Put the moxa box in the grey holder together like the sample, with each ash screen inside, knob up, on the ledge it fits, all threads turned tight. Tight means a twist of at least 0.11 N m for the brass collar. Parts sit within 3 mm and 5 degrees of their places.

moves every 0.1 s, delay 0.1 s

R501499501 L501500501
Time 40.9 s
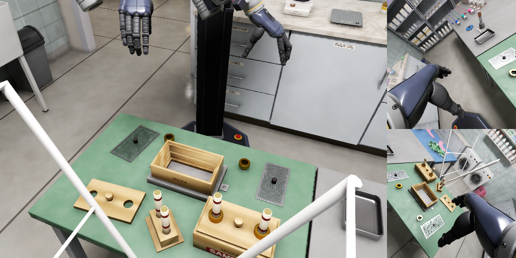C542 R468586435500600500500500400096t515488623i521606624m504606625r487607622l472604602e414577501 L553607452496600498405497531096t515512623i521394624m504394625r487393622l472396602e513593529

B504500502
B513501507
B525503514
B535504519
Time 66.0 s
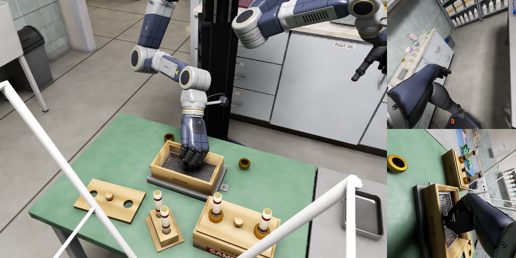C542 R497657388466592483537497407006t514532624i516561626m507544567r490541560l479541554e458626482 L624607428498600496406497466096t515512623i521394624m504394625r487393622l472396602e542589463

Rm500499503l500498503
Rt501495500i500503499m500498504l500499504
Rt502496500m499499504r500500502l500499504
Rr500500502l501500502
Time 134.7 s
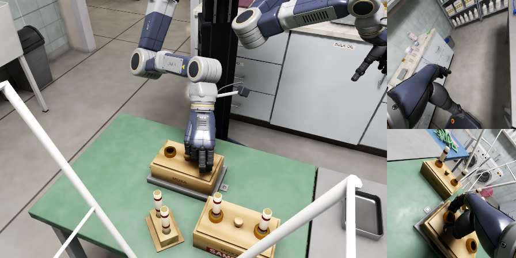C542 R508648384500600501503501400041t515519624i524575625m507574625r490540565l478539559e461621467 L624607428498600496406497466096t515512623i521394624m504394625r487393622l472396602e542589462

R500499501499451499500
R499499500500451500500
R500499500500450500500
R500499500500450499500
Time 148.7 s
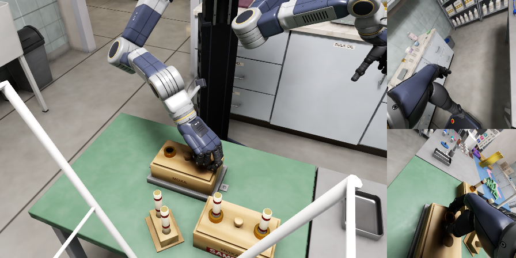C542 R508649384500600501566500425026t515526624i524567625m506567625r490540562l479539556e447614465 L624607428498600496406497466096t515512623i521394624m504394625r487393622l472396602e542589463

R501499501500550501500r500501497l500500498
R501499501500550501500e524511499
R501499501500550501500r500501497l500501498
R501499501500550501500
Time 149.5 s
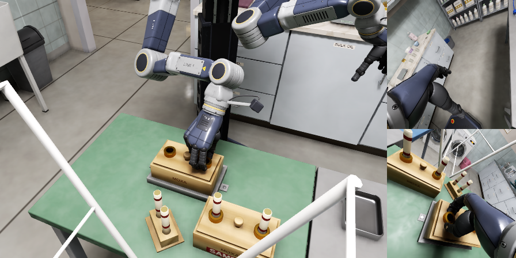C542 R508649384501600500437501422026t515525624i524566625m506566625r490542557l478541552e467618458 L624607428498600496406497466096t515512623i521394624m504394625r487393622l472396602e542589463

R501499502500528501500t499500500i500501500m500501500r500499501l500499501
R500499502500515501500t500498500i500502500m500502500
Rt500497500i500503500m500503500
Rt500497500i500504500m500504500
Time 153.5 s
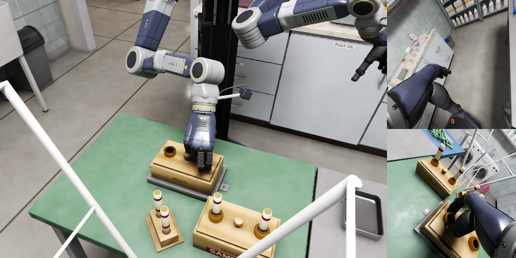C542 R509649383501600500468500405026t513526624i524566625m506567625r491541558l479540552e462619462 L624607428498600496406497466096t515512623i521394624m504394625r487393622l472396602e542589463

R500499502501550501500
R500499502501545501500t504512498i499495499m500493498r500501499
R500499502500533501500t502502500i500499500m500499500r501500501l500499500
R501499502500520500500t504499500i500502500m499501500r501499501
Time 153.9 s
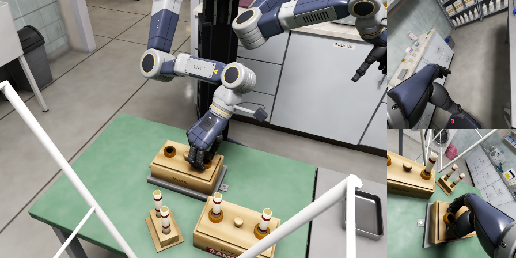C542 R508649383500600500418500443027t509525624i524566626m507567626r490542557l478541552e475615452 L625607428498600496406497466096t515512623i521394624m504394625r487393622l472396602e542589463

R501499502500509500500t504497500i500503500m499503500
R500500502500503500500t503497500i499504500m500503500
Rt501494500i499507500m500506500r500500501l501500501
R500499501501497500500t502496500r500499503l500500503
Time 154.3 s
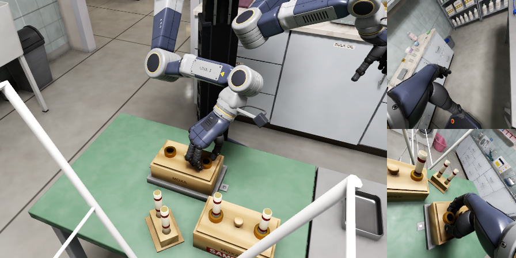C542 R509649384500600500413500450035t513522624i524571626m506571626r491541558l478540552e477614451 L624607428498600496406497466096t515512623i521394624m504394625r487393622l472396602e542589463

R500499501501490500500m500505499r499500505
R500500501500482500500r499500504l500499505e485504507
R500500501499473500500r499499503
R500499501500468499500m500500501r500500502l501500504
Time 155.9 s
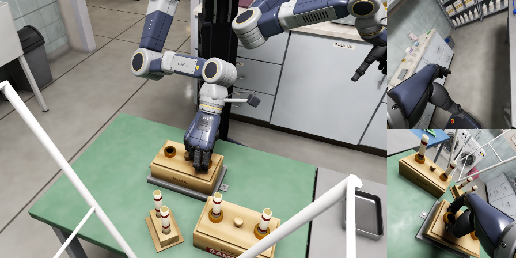C542 R509649383501600500451500413026t512526623i524566625m507568625r490540563l479539557e466618459 L624607428498600496406497466096t515512623i521394624m504394625r487393622l472396602e542589463

R500499501500534501500i498491498
R500499502501532501500t510518495r500500497
R500499503500526500500t513518495r500500497l500500498
R501499502500518500500
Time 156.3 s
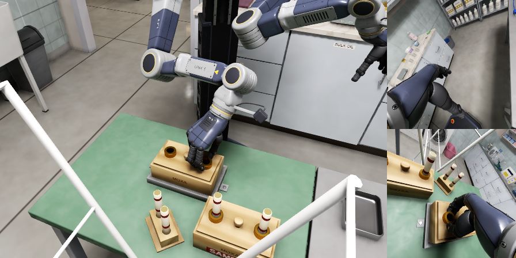C542 R508649384500600500418500443024t509528623i525567625m506565624r490540560l479540554e475615452 L624607428498600496406497466096t515512623i521394624m504394625r487393622l472396602e542589463

Rt513517496i497489497m500493498r500501497l500500498
hold
Rt515517496i497488497l500501498
hold
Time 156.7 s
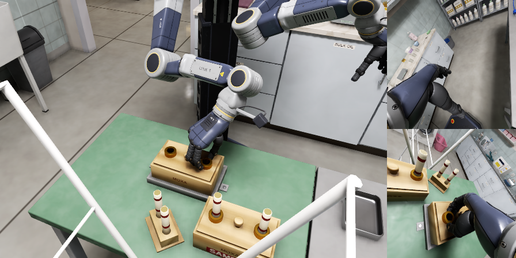C542 R508649384499600500414500449024t509528623i524567625m506565624r490541557l479540552e477614451 L624607428498600496406497466096t515512623i521394624m504394625r487393622l472396602e542589463

R502499500t509511498i498492498m500496499
R502499499500498499500t500502500i500498500m500501500l500499501
R502499499500497499500t498499500i500501500m500502500
Rt499498500i501503500m500504500
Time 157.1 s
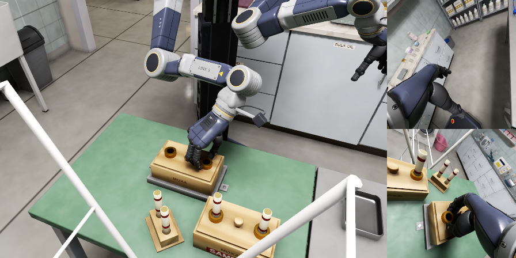C542 R508649384500600500415500448025t508527624i524568626m506565625r490541557l478540552e476614451 L624607428498600496406497466096t515512623i521394624m504394625r487393622l472396602e542589463

Rt500497499i500504499m500504500
Rt502494500i500506500m500507500r500500502l501500501
Rt504493501m500507501l501500502
R500497501t505495501r500499506l501499505
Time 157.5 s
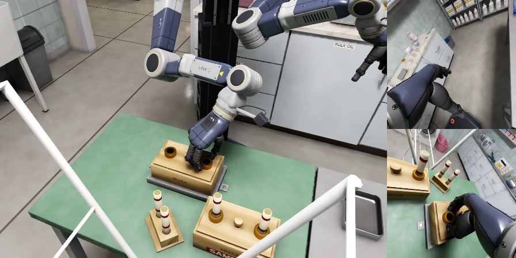C542 R509649384500600500415500447037t510521624i524574626m506572625r490541558l479540553e476614451 L625607428498600496406497466096t515512623i521394624m504394625r487393622l472396602e542589462

R500491501t504498501i499500500r500499504
R500486501t503499500
R500485501r500500502l500500502
R500488501
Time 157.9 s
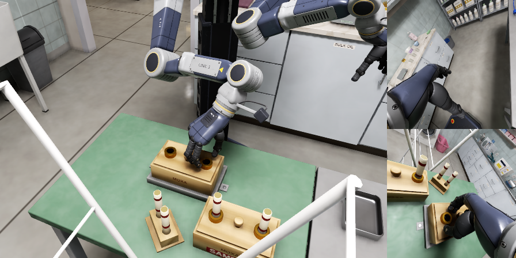C542 R509645384500600500415500447041t514519624i524575626m506575625r490540562l479539557e476613450 L624607428498600496406497466096t515512623i521394624m504394625r487393622l472396602e542589463

R500493502t501500500r500500502
Rr500500502l500500501
Rl500500501
Rr500500502
Ri500501500
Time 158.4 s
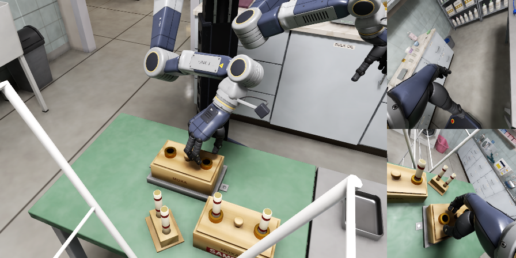C542 R509642384500600500415500447041t515519624i523575626m506575625r491540566l479539559e476612450 L624607428498600496406497466096t515512623i521394624m504394625r487393622l472396602e542589463

Rt500495501i499506501m500494497
Rt500485502i497517502m499481484
Rt500475500i495525500m499471466
Rt500475498i494524497m500476459
Rt500483497i494514496m501488466
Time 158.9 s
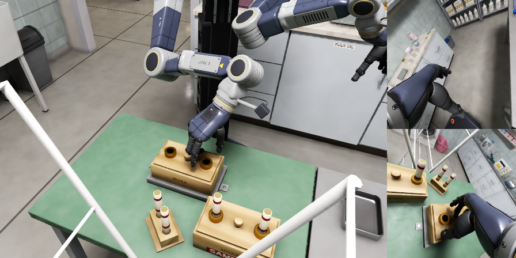C542 R509642384500600500415500447062t515496625i519599626m505546594r491540566l479539559e476612450 L624607428498600496406497466096t515512623i521394624m504394625r487393622l472396602e542589463

Rm501496484
Rm501499494
Rm500500497
hold
Rt500506501i500494501
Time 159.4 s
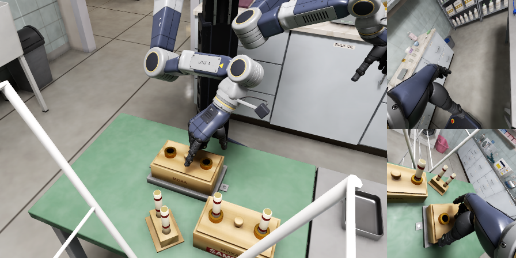C542 R509642384500600500415500447071t515488623i515605624m506543575r491540566l479539559e476612450 L624607428498600496406497466096t515512623i521394624m504394625r487393622l472396602e542589463

R500494500t500515502i500484502
R499488500499500500500t500515501i500483501e497495495
R497486498496500499500t500512500i500486500
R493488495494501499500t500509500i500488500
R489490492492502498500t500512500i500487500
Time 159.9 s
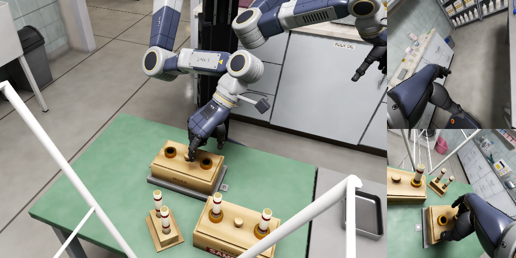C542 R508638382501600497415499447045t515505625i515586625m506543575r491540566l479539559e474612449 L625607428498600496406497466096t515512623i521394624m504394625r487393622l472396602e542589463

R487491489490503497500t500513500i500487500
R485492487488503497500t500510500i500489500
R484492486487503497500t500509500i500495500
R483493485487503496500t500500499i500499500
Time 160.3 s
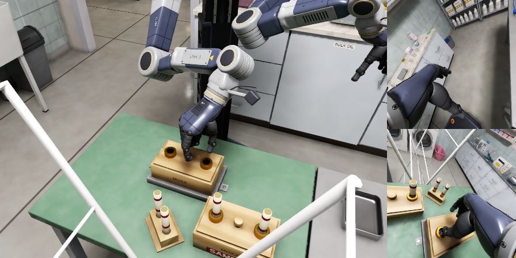C542 R503635377504599484413496451026t515517625i515573625m506543575r491540566l479539559e471613451 L624607428498600496406497466096t515512623i521394624m504394625r487393622l472396602e542589463

R482493484487503496500t501504499i501493499m500500499r500500499
R479494480489504496500t500504500i500498500m500501500r499500500
R475495476491505495500t500507499i500494499m500500499r500500499e490497499
R475496475494504495500t500500501i499502500m500500501r499500500e490493495
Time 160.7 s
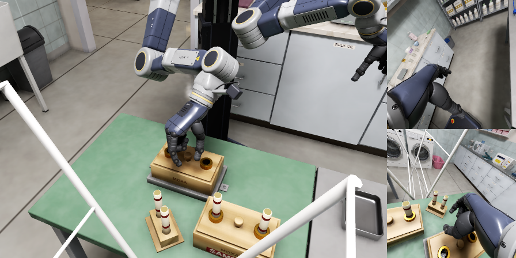C542 R493632367510593464410493457018t515523624i516568625m506543574r490540566l479539559e466614454 L624607428498600496406497466096t515512623i521394624m504394625r487393622l472396602e542589462

R476498475497504496500t500502500i500498500
R478499478498504496500t501508499i501492499m500500498r500500498l500501499
R481500481499503497500t500501500i500501501m500501500r500500501l500500501
R486502486500502498500r500500501
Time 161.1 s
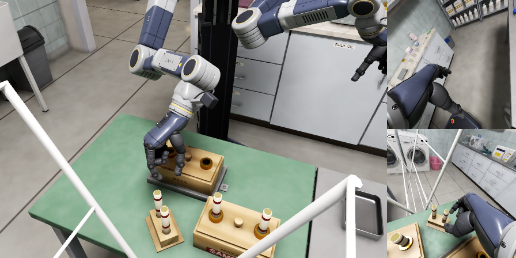C542 R484631357513591460407497462014t515526624i516566625m506543574r490540565l478539559e464612452 L624607428498600496406497466096t515512623i521394624m504394625r487393622l472396602e542589463

R490504490500502498500i499506501r500500501l501500501
R494506495m500500501
R498507498
R500505500500500500500
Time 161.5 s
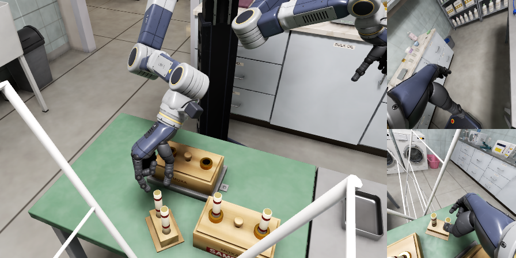C542 R480633352515590460406500465017t515525624i515569626m506544574r490540566l479539560e464610450 L624607428498600496406497466096t515512623i521394624m504394625r487393622l472396602e542589463

hold
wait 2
R500499502
R500503502
R500511501
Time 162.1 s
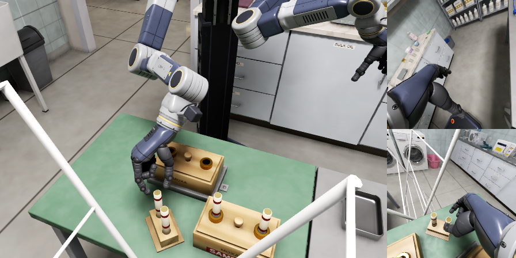C542 R479635351515590460406500465017t515525624i515569626m506544575r490540566l479539560e464610450 L624607428498600496406497466096t515512623i521394624m504394625r487393622l472396602e542589463

R501520501501501500500
R501527502
R501528502500500500500t500506500i500494500
R500523501e500503503
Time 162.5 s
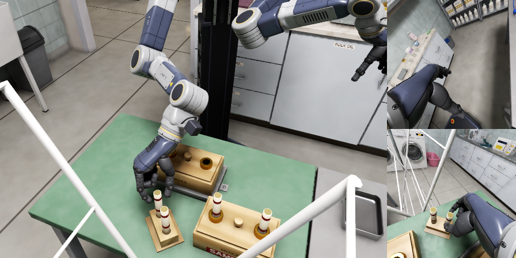C542 R479645351515591461406500466017t515525624i515569626m506544575r490540566l479539560e465612452 L624607428498600496406497466096t515512623i521394624m504394625r487393622l472396602e542589463

R500515501i500494500
R499506501t500504500i500493500
Rt500504500i501494500
Rt500504500i501493500
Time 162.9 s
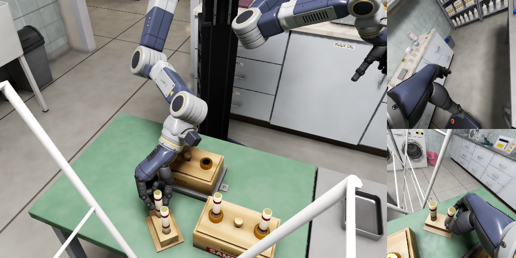C542 R479650351515591460406500466007t515531625i515562626m506544575r490540566l479539560e465613453 L624607428498600496406497466096t515512623i521394624m504394625r487393622l472396602e542589463

Rt500503499i501495498m500500499
Rt500508498i501491497m500500497r500500497l500500498
Rt501509497
Rt501511497i501491497m500500497r500500497l501500497
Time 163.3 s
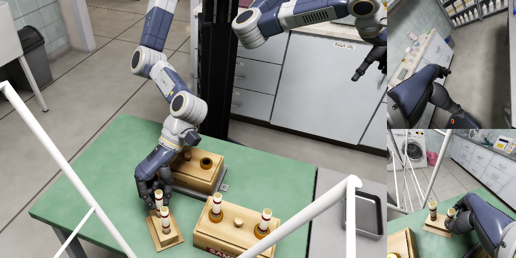C542 R479650351515591460406500466006t515531625i516559626m506544572r490540564l479539558e465613453 L624607428498600496406497466096t515512623i521394624m504394625r487393622l472396602e542589462

Rm500500497r500500497l501501497
Rt501509498m500500497r500500497
hold
Rm500500497r500500497l500500498
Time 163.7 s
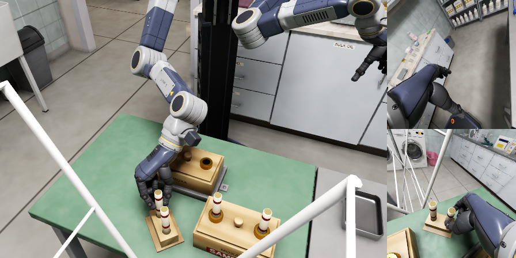C542 R479650351515591460406500466006t515531625i516559626m506544569r490540561l479540555e465613453 L624607428498600496406497466096t515512623i521394624m504394625r487393622l472396602e542589462

R501498501
R501492501
R500483501m500500497r500501498l500501498
R500472502
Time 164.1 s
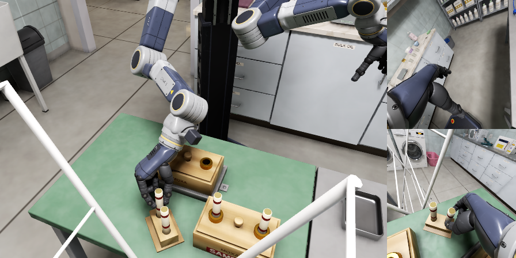C542 R479647351515591460406500466006t515531625i516559626m506544567r490540559l479540553e465613452 L624607428498600496406497466096t515512623i521394624m504394625r487393622l472396602e542589462

R501464503
R502462510
R502464518m500500498r500501499l500501499e494497500
R503472530e493504508
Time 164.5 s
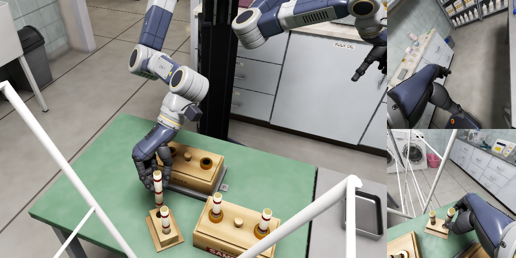C542 R480633354515591460406500466006t515531625i516559626m506544565r490541558l478541552e464611451 L624607428498600496406497466096t515512623i521394624m504394625r487393622l472396602e542589463

R505480541e494511516
R506487548
R506491550
R506496549
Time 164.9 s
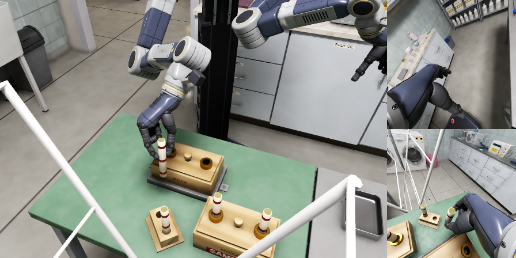C542 R482625374515590460406500465006t515531625i516559626m506544563r490542557l478542551e461618461 L624607428498600496406497466096t515512623i521394624m504394625r487393622l472396602e542589463

R506500547
R505501541e502514525
R504502532
R503505520
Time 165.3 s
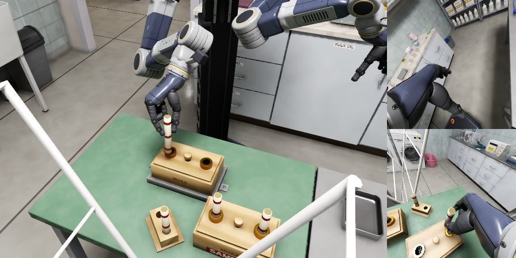C542 R483625392515590460406500465006t515531625i516559626m506544563r490542557l478542551e463624472 L624607428498600496406497466096t515512623i521394624m504394625r487393622l472396602e542589462

R502509510
R501507504
Rt502510498r499501500
hold
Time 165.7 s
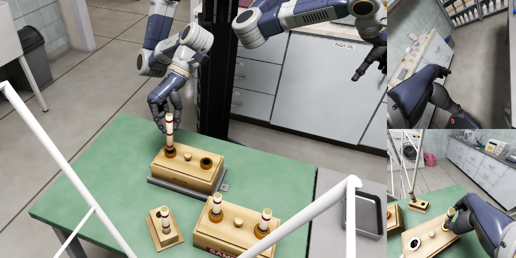C542 R484628394515591460406500466006t515531625i516559626m506544563r490542557l478542551e464626476 L624607428498600496406497466096t515512623i521394624m504394625r487393622l472396602e542589462

hold
R500501501
R500503501
R500505502
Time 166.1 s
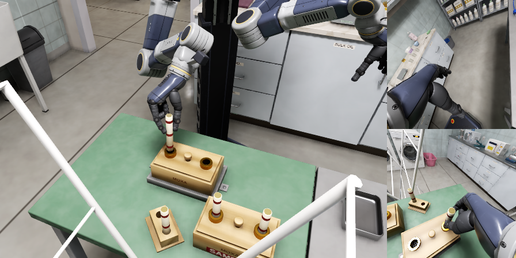C542 R484628394515591460406500465006t516531625i516560626m506544563r490542557l478542551e464626476 L624607428498600496406497466096t515512623i521394624m504394625r487393622l472396602e542589462

R500506502
R500506501
R500505501
hold
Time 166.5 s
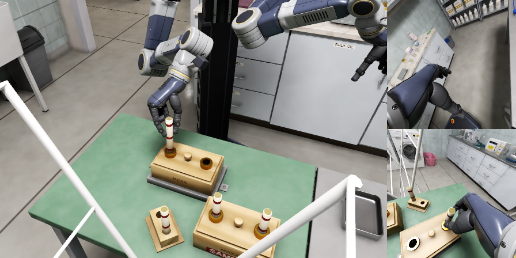C542 R483631394515591460406500465006t516531625i516560626m506544563r490542557l478542551e465627479 L624607428498600496406497466096t515512623i521394624m504394625r487393622l472396602e542589462

hold
R501500501
hold
hold
R500499501
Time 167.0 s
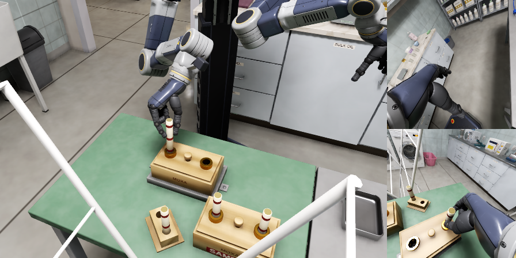C542 R484632394515591460406500466006t516531625i516560626m506544563r490542557l478542551e465627479 L624607428498600496406497466096t515512623i521394624m504394625r487393622l472396602e542589462

R500502501
R499509501500500499500
R499515501
R500517501501500499500
R500516501
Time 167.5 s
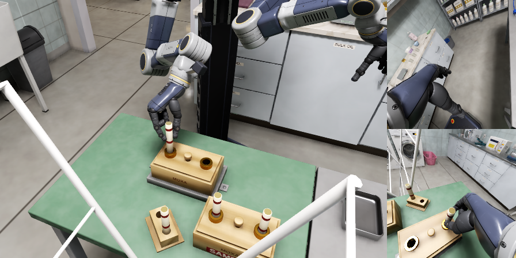C542 R483636394516591461406501465006t516531625i516560626m506544563r490542557l478542551e466629483 L624607428498600496406497466096t515512623i521394624m504394625r487393622l472396602e542589462

R499514501500500499500
R499509501500500499500t501505499i501496499
R500504501t499500500i500499500
Rt500498500i500502500
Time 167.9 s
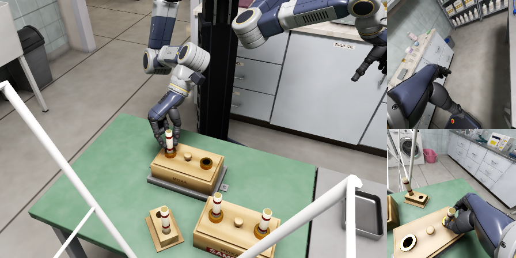C542 R483642394517591462406503465006t516531625i516560626m506544563r490542557l478542551e467630486 L624607428498600496406497466096t515512623i521394624m504394625r487393622l472396602e542589462

Rt500497500i500503500
Rt500496500i499504500
Rt500493500i499508500m500500502r500500502l500499501
Rt500494499i500508499m500497504r501497503l500500503
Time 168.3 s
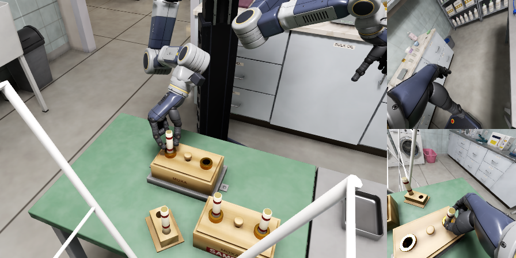C542 R483642394517591462406503465014t515526625i515565626m507544563r490542557l478542551e467630486 L624607428498600496406497466096t515512623i521394624m504394625r487393622l472396602e542589462

Rt500497499i500506499m500499507r500498506l500499504
Rm500500504r500499505l501497504
Rm500501506r500500504l501498505
Rm500501505r500501503l501499503
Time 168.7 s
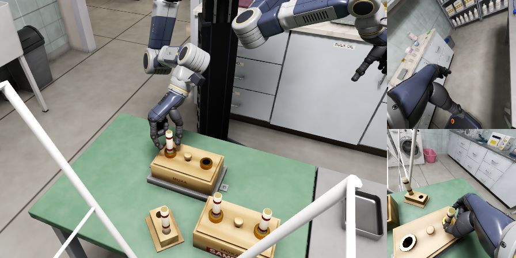C542 R483642394517591462406503465019t515523624i515571625m507543569r490540563l478540556e467630486 L624607428498600496406497466096t515512623i521394624m504394625r487393622l472396602e542589462

Rr500500502
Rr500500502l500500502
hold
hold
R501490501e494497492
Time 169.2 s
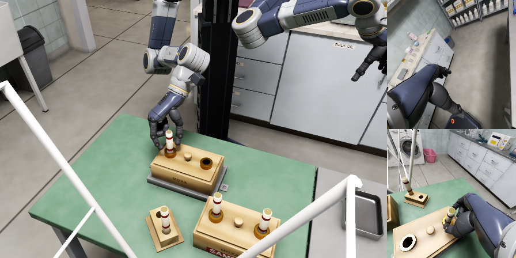C542 R483642394517591462406503465019t515523624i515571625m507544574r490540566l478539560e467630486 L624607428498600496406497466096t515512623i521394624m504394625r487393622l472396602e542589462

R500479501e491495485
R500468501e490492477
R500461500t500501500i500498500e489488470
R501461493500501500500t500504500i500497500r500500499l501500499e490484463
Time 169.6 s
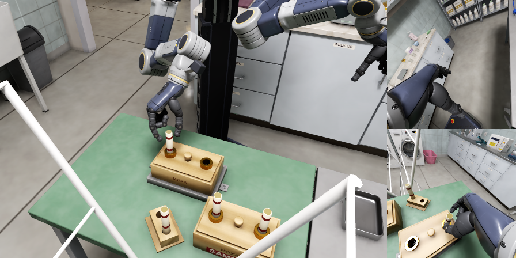C542 R483629394517591461406503466019t515523624i515571625m507544574r490540566l478539560e463626477 L624607428498600496406497466096t515512623i521394624m504394625r487393622l472396602e542589462

R501468485t500501500i500499500r500499500l501500500e492482461
R501479472500502500500t500503500i500498500r500500499
R501489461499504501500t500499500i500501500r500500501
R501497454499505501500
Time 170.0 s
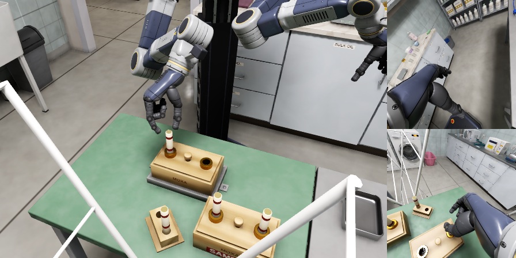C542 R483620382515591461405502469016t516526624i515569625m507544574r490540566l479539560e462618460 L624607428498600496406497466096t515512623i521394624m504394625r487393622l472396602e542589462

R501503450499505501500i500501500
R501508450499505501500e508478471
R502513451499505500500e510477473
R501517452498504500500e513478475
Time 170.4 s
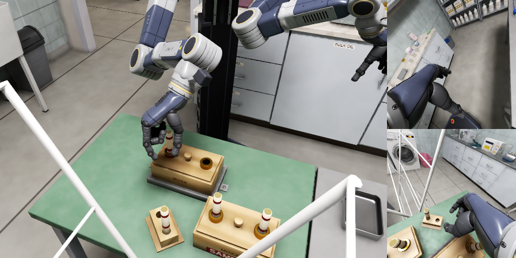C542 R484622362511591460403501476017t515525624i515570625m507544574r490540566l479539560e465611450 L624607428498600496406497466096t515512623i521394624m504394625r487393622l472396602e542589463

R501519455498504501500
R500518463499504501500
R500516472499503501500
R500515485
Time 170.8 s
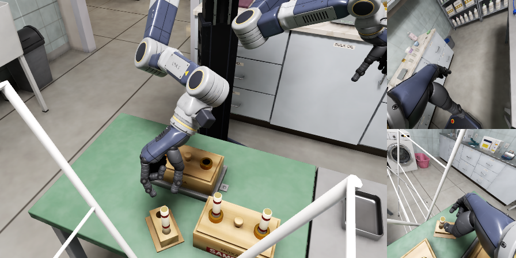C542 R484630344508591459402500482017t515525624i515570625m507544574r490540566l479539560e472601440 L624607428498600496406497466096t515512623i521394624m504394625r487393622l472396602e542589463

R500514495
R499509500
hold
hold
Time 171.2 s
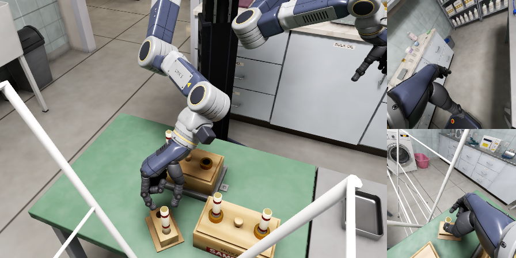C542 R484635341508590458402500482017t515525624i515570625m507544574r490540566l479539560e475600438 L624607428498600496406497466096t515512623i521394624m504394625r487393622l472396602e542589463

hold
R501508501
R501518501
R501525501
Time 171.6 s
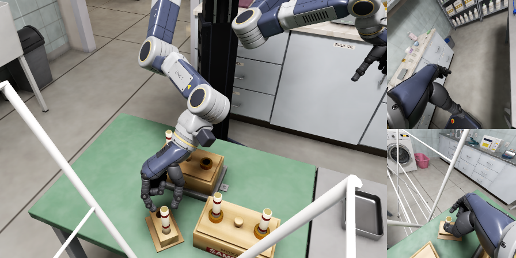C542 R484639340507590458402500482017t515525624i515570625m507544574r490540566l479539560e475600439 L624607428498600496406497466096t515512623i521394624m504394625r487393622l472396602e542589463

R500528501t500504500i500497500
R500524502i500496500
R500517502t500504500
R500509502t500504500i500496500
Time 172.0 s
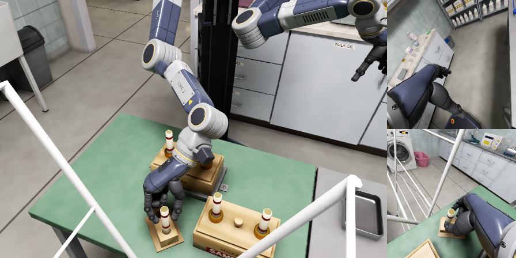C542 R484649340507590458402500482012t516528624i515567625m507544574r490540566l479539560e477602440 L624607428498600496406497466096t515512623i521394624m504394625r487393622l472396602e542589463

Ri500496500
Rt499503500i500496500
Rt499503500i500496500
Rt499504500i500496500
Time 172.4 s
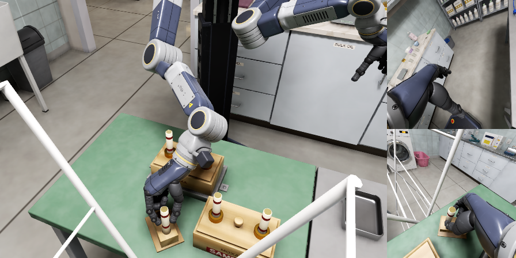C542 R484650341507590458402500482007t515531624i515562625m507544574r490540566l479539560e477602440 L624607428498600496406497466096t515512623i521394624m504394625r487393622l472396602e542589463

Rt500500499i500499500
Rt501504499i501496499m500500499r500500499l500500499
R501498502t501507498i501493498m500500497r500500497l500500497
hold
Rt501508498i501492498m500500497r500500497
